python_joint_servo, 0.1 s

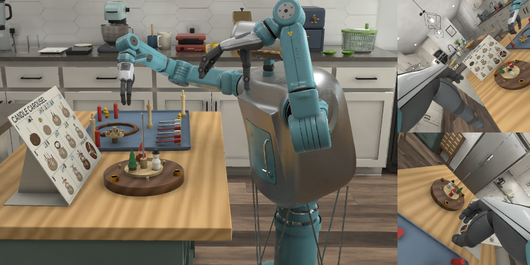R joints 105 58 -57 84 111 -90 -39, 563 -302 198, 4 2 -100, 33 94 4, 40, tips 15 19 125, 24 74 126, 6 74 125. L joints 112 60 -18 111 98 -114 27, 420 316 381, 23 -11 -97, -87 42 -26, 96, tips 15 12 123, 21 -106 124, 4 -106 125. Torso joints 146. Base. Camera 875 1480 626, -30 -91 -30, -95 31 0
right.servo_j([1.824, 1.012, -0.996, 1.469, 1.938, -1.575, -0.688])
right.gripper.move(0.040)
right.move_thumb(0.015, 0.019, 0.125)
right.move_index(0.024, 0.074, 0.126)
right.move_middle(0.006, 0.074, 0.125)
left.servo_j([1.951, 1.054, -0.310, 1.932, 1.706, -1.983, 0.463])
left.gripper.move(0.096)
left.move_thumb(0.015, 0.012, 0.123)
left.move_index(0.021, -0.106, 0.124)
left.move_middle(0.004, -0.106, 0.125)
torso.move(0.146)
base.move(0.000, 0.000, 0.000)

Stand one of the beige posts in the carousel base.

right.servo_j([1.810, 1.115, -0.969, 1.402, 1.975, -1.671, -0.818])
right.move_thumb(0.015, 0.019, 0.124)
left.servo_j([1.956, 1.052, -0.312, 1.930, 1.706, -1.986, 0.464])
